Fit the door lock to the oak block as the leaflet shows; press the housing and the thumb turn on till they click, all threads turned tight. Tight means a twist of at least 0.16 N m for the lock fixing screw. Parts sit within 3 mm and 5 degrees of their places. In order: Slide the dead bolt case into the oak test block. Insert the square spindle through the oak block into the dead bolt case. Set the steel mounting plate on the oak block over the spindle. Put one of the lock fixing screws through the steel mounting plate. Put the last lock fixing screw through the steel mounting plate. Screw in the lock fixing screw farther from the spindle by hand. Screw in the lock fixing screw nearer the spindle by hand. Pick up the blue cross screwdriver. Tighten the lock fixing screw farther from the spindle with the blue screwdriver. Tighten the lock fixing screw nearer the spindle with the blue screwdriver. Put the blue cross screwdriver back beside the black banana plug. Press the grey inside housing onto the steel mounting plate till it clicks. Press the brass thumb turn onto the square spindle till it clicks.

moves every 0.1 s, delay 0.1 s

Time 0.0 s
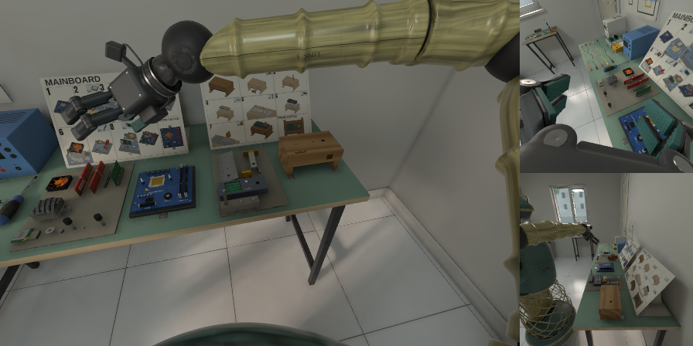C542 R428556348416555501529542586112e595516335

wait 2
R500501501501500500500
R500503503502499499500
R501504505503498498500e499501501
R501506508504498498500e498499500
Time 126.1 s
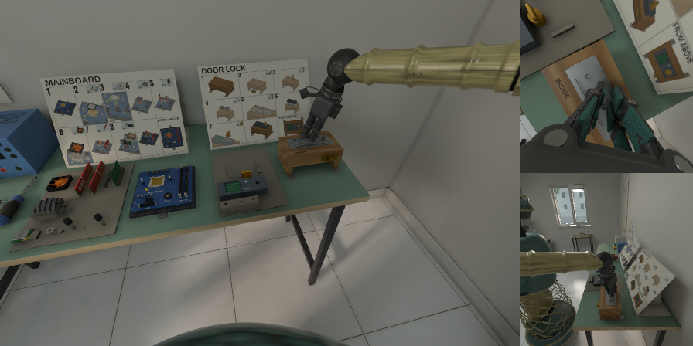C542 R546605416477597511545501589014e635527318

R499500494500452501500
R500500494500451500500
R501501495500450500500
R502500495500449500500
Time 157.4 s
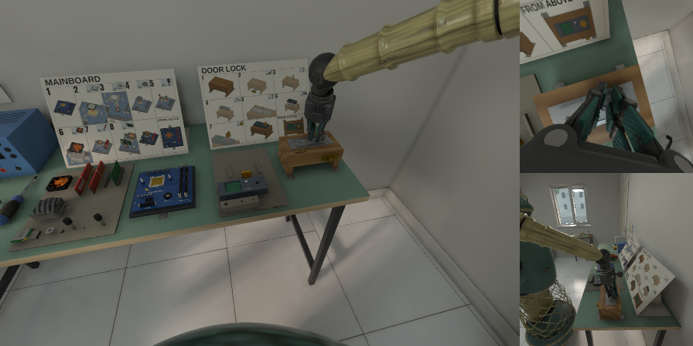C542 R551606418509597524593501463014e606495316

R499501500500498500500
R497499500500482500500
R495498501500463500500
R495497501500453500500
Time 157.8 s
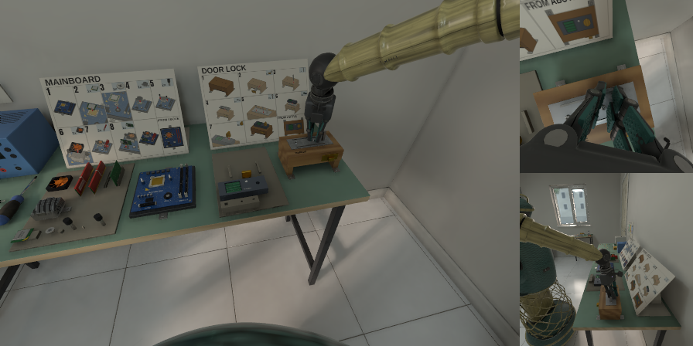C542 R550605418507597525596500473014e609496316

R494497500500452501500
R493498498500453501500
R494499497501453501500e529533502
R495500496501453501500
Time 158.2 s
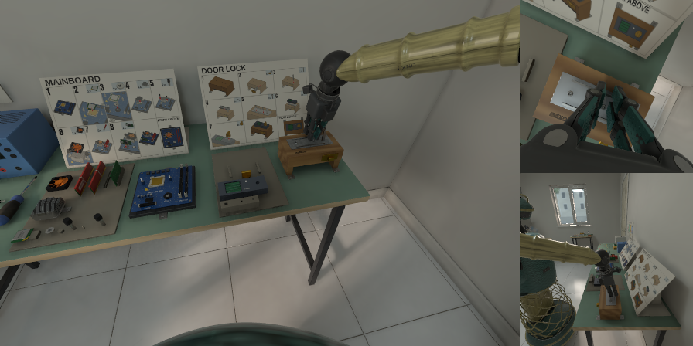C542 R548605417490597523591500541014e625510316

R496500495500453501500
R497500495500453500500
R497501495500453500500
R497500494500452500500
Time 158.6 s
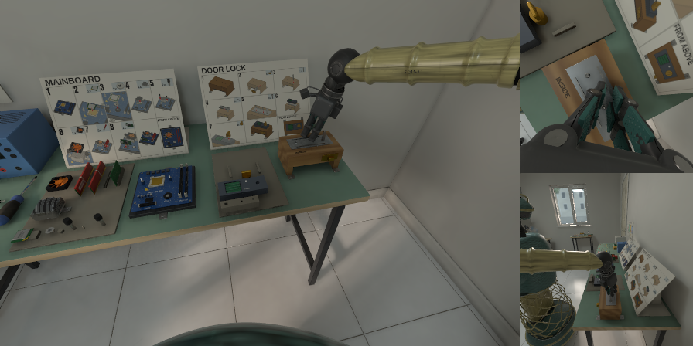C542 R546605415477597511543500590014e633524318

R499500494500452500500
R501500494500451501500
R502501494499450500500
R502501495500449500500
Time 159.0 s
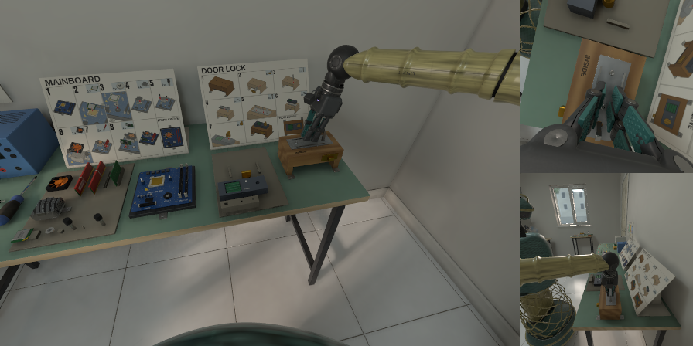C542 R546605413475597493473500596014e633534323

R503500495500448500500
R505500495500447500500
R506500497500445500500
R506502498500444499500
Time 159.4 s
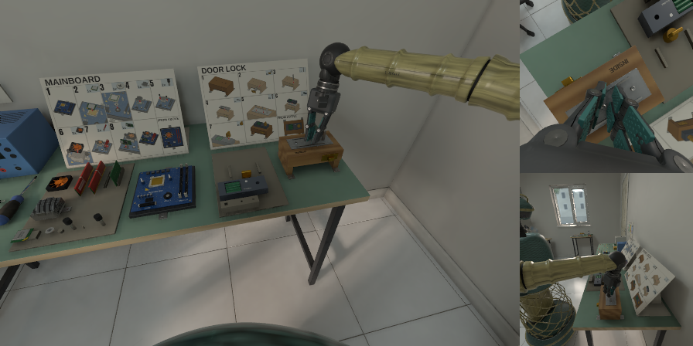C542 R548605411486597478414499550014e628540328

R506503500500444499500e485500509
R506504501501447499486
R504503501500465499500
R501501500500486499500
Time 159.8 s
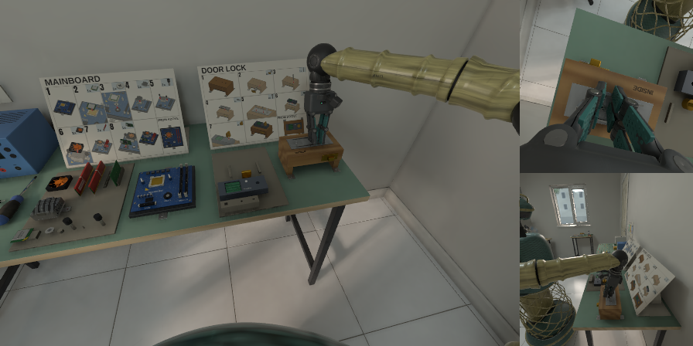C542 R551606410507597475404500472010e623542332

hold
hold
hold
R497501499500524500500
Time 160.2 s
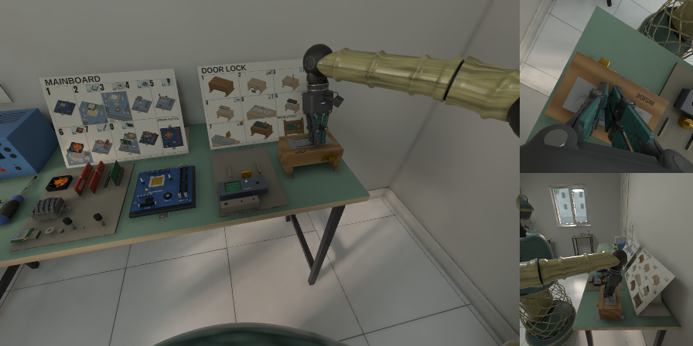C542 R551606411511597476408500460007e622542333

R494501499500547500500
R493501500500556500500
R493501501500557499500
R493501502500556499500
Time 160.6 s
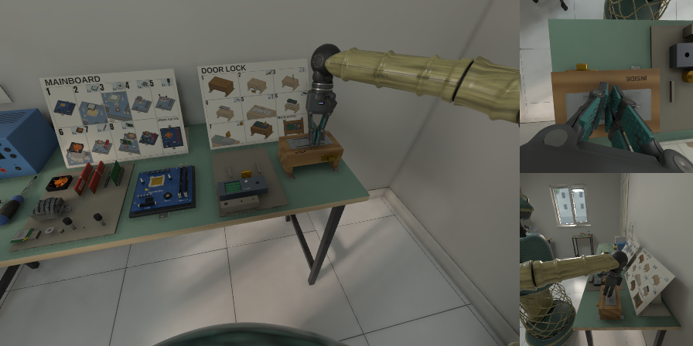C542 R549606410494597475402500522007e625541331

R494500504500555500500
R495500505499554500500
R496500505499553500500
R497500506500552499500
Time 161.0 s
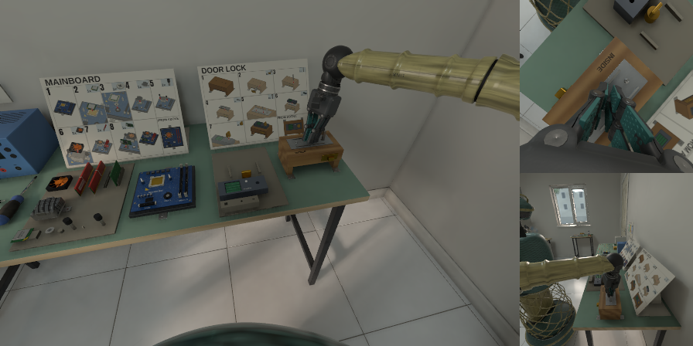C542 R546606412478597486447500585007e631538326

R498500506500552499500
R499500506499551500500
R501500506499549500500
R502500505499548500500
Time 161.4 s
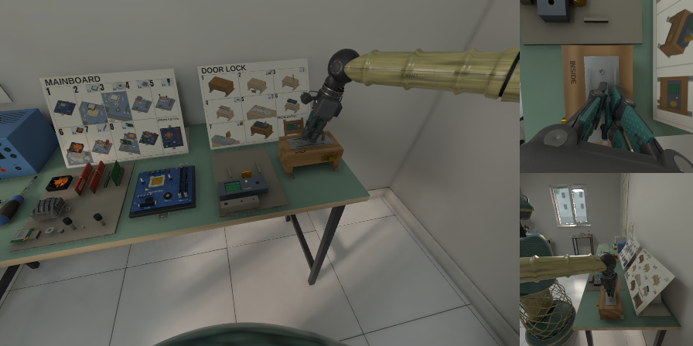C542 R546606415474597505519500598007e634531320

R502500505499548499500e489466491
R503500504499546499500e483464493
R504500504499547499500
R505500503499547500500
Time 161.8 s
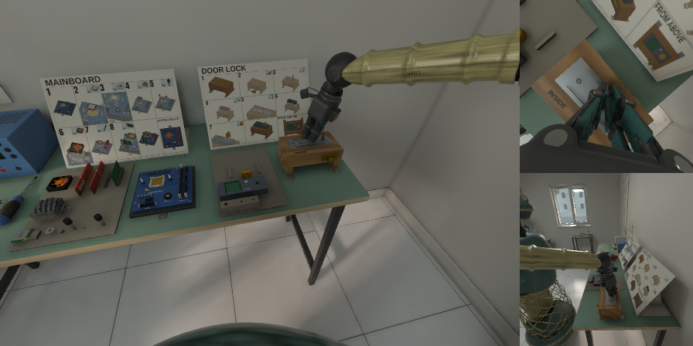C542 R547606417483597520577500564007e630518317

R505501502500547500500
R505501501500548499500
R506501500499549499500
R505501499499547500500
